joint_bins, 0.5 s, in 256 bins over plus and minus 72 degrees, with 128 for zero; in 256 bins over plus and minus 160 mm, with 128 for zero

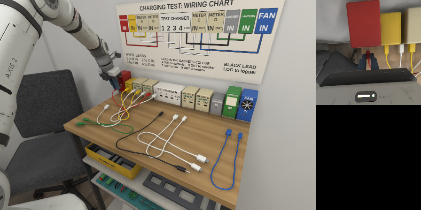R joints 14 47 77 -11 43 35, 735 -195 53, 21 -18 -96, -67 -74 0, 12. Torso joints 426. Base. Camera -108 -260 398, 85 -16 -50, -21 -98 -5

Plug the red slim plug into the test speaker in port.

129 130 124 128 129 127 0 128 128 128 128
